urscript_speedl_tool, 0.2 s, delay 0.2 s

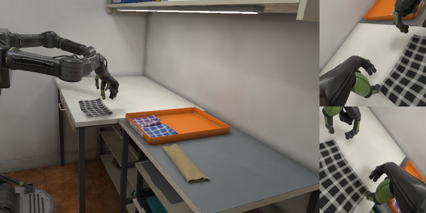R -252 423 1434, -6 100 -6, 67 9 74, 34, tips 15 22 124, 24 71 125, 6 71 125, -10 40 66, -22 39 59. L -322 426 1629, -10 99 -3, -99 -10 0, 34, tips 15 -22 125, 24 -71 125, 6 -71 125, -10 -40 66, -21 -39 60. Base. Camera 1318, 2 30 95, 100 -7 0

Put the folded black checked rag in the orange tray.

speedl(in_tool([0.075, -0.047, 0.005, -0.14, -0.09, -0.68]), a=5) # right
rq_move(164) # right
set_thumb([0.000, 0.000, 0.000]) # right
set_index([0.000, 0.000, 0.000]) # right
set_middle([0.000, 0.000, 0.000]) # right
set_ring([0.000, 0.000, 0.000]) # right
set_little([0.000, 0.000, 0.000]) # right
speedl(in_tool([0.050, -0.011, -0.002, 0.09, -0.06, 0.65]), a=5) # left
rq_move(165) # left
set_thumb([0.000, 0.000, 0.000]) # left
set_index([0.000, 0.000, 0.000]) # left
set_middle([0.000, 0.000, 0.000]) # left
set_ring([0.000, 0.000, 0.000]) # left
set_little([0.000, 0.000, 0.000]) # left
set_base([0.000, 0.000, 0.00])
